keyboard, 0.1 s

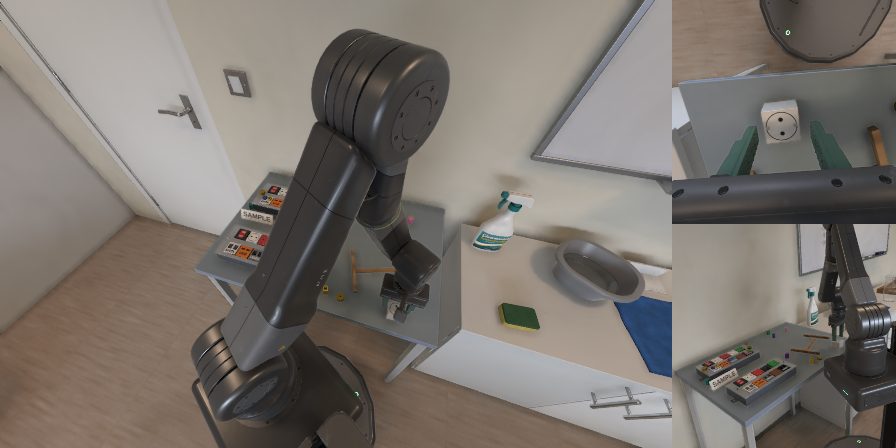R 168 676 272, -1 100 0, -95 -1 30, 56. Base. Head -43 50. Camera 737, 0 76 64, 100 0 0

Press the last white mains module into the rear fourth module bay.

> f1
